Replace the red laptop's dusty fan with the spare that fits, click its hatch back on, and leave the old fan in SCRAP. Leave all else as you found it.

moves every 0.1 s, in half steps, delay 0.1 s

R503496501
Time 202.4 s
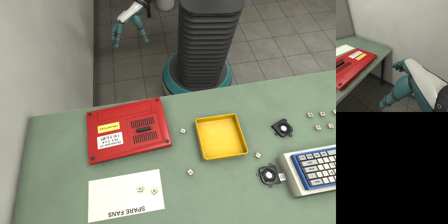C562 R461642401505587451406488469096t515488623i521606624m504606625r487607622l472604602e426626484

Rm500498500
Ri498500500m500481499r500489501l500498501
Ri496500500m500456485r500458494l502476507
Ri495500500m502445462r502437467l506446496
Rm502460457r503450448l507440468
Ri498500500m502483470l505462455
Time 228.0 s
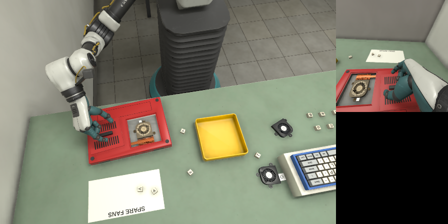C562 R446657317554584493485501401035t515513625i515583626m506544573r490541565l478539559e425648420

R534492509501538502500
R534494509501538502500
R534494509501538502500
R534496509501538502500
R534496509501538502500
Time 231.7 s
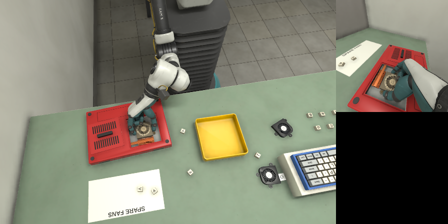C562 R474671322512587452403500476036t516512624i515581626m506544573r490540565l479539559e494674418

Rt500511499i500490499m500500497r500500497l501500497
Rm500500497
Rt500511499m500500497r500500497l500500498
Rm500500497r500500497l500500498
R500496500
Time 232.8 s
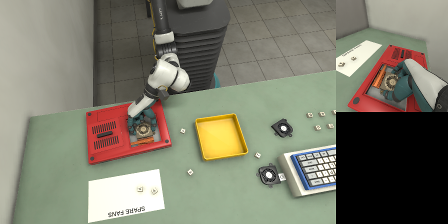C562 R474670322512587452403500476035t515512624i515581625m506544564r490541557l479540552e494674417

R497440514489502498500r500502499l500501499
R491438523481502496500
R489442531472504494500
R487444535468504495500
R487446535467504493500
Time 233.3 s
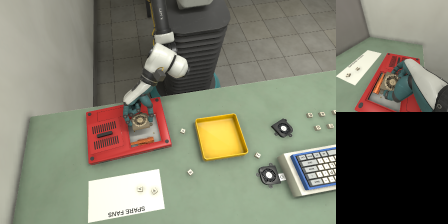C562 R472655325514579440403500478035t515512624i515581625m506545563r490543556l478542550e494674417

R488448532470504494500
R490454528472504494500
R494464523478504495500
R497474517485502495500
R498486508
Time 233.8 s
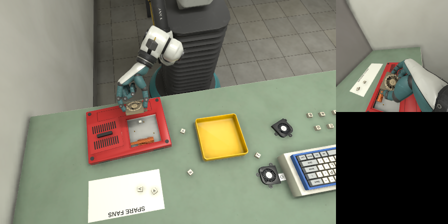C562 R469643332515560421402500481035t515512624i515581625m506545563r490543556l478542550e493678424

R499492503497500499500
R501496502
hold
hold
B502507500
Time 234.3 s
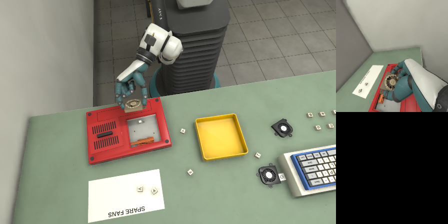C562 R468642333516557419402500481035t515512624i515581625m506545563r490543556l478542550e492678424

B505518499
B509531499
B513542499
B516552498
B518558498
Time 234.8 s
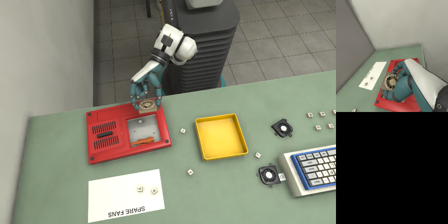C562 R483641331515557419402500482035t515512624i515581625m506545563r490543556l478542550e505678423

B519561498
B519562498
B518558498
B516554498
B514546498
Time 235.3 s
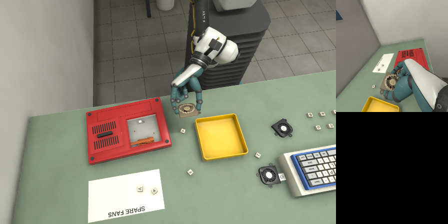C562 R515641328515557419402500482035t515512624i515581625m506545563r490543556l478542550e536678420

B510535499
B507522499
R495498503500500500500 B503510500
hold
hold
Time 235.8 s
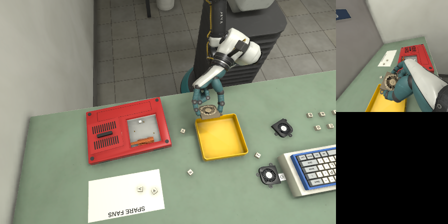C562 R529641326514557419401500483035t515512624i515581625m506545563r490543556l478542550e553678418

hold
hold
hold
hold
Rt499511499
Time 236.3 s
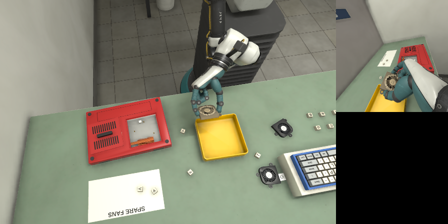C562 R528642326514557419401500483035t515512624i515581625m506545563r490543556l478542550e553678418

hold
hold
hold
R511502495506500501500
R519510485514500503500
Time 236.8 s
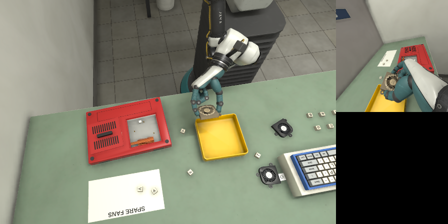C562 R528642326514558420401500483035t514513624i515581625m506545563r490543556l478542550e553678418

R531520475522500505500
R539528468528500506500
R544532462532500505500t502511499
R545534459535500506500
R545534459535500506500
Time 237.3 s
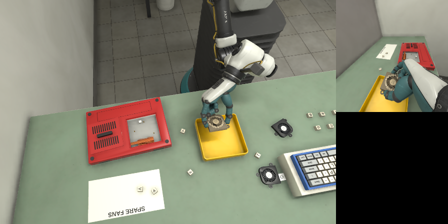C562 R537650318511575435401500483035t514512624i515581625m506545563r490543556l478542550e562672411

R541532464530500506500
R526532478519500504500
R513530491
R503518501
R501504502500500500500
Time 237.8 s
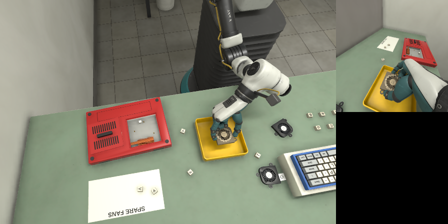C562 R544660312508587451401500483035t515512624i515581625m506545563r490543556l478542550e566666404

hold
hold
R501512502
R500530500
R500546500
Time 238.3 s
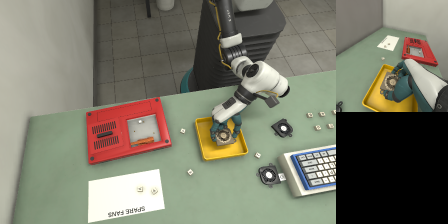C562 R544662312508587451401500483035t515512624i515581625m506545563r490543556l478542550e566667405

R501546502
R502538503
R501522502
R501510502
Rt501508500i501492500
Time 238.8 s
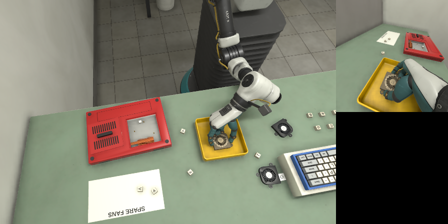C562 R543672311508587451401500483035t515512624i515581625m506545563r490543556l478542550e565671409

Rt500503500i500497500
R503496501t499499500i500501500
Rt499496500i500503500
Rt499494500i500504500
Rt500488500i500511500m500499505r500498504l501498502
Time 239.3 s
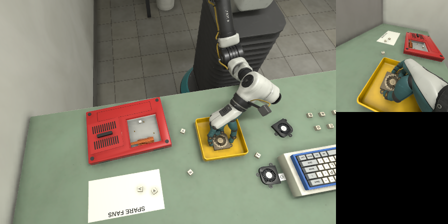C562 R543672311508587451401500483038t515511624i515584625m506545563r490543556l478542550e564671409

Rt500487500i500508500m500498507l501498505
Rt500489499m500498508r500498507l500499504
Rt500498500m500500506r500500504l500499506
Rt500502500m500501504r500500502
Rt500503500r500500502l501500504
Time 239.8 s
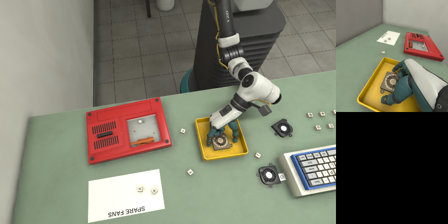C562 R543673311508587451401500483054t515498624i515592626m506543572r490541562l478539557e565671409

Rt500502500
Rt500501500m500500501r500500502l500500501
R501494502r500500502
R501478502
R501460502r500499501
R503442501
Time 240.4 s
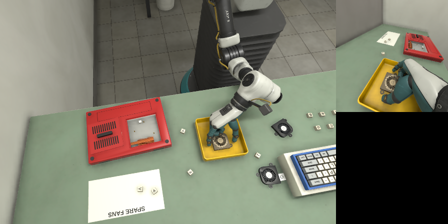C562 R543670311508587451401500483052t515501624i515592626m506544574r490541566l478539560e565670409

R506436501500496500500
R514442493500484500500
R522456486500474500500
R527468480500468500500
R531472478498464501500
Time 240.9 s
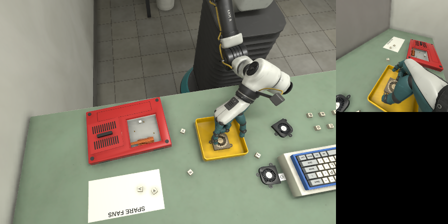C562 R547657309515587453404500470052t515501624i515592626m506544574r490540566l478539560e566665403

R531476478498462501500
R531478478500462500500
R531478478500462500500
R532480476500462500500
R531482478500464500500
